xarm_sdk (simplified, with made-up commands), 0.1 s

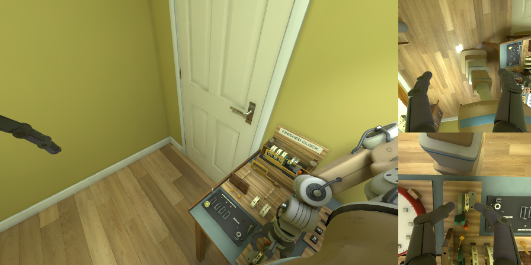R 109 -301 80, -4 25 -97, 99 17 0, 37, tips 0 -27 146, 0 26 147. L 400 160 530, 0 0 -100, 0 -100 0, 126, tips 0 75 146, 0 -74 147. Base. Head -30 40. Camera 88 -44 741, 66 -38 -65, -50 -87 0
right.set_servo_cartesian([109.1, -301.5, 79.7, 179.9, -15.0, 99.6])
right.set_gripper_position(248)
right.move_thumb(0.0, -27.3, 145.7)
right.move_index(0.0, 26.2, 146.5)
left.set_servo_cartesian([400.2, 159.9, 530.2, -179.9, 0.1, 0.0])
left.set_gripper_position(850)
left.move_thumb(0.0, 74.6, 146.0)
left.move_index(0.0, -74.0, 146.6)
base.move(0.0, 0.0, 0.0)
head.move(-29.8, 40.1)

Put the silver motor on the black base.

right.set_servo_cartesian([108.0, -301.3, 60.6, 180.0, -15.0, 99.6])
right.set_gripper_position(252)
right.move_thumb(0.0, -27.5, 145.7)
right.move_index(0.0, 26.2, 146.3)
left.set_servo_cartesian([400.3, 159.8, 530.2, -179.9, 0.1, 0.0])
base.move(-0.1, 0.2, 0.0)
head.move(-29.7, 40.1)
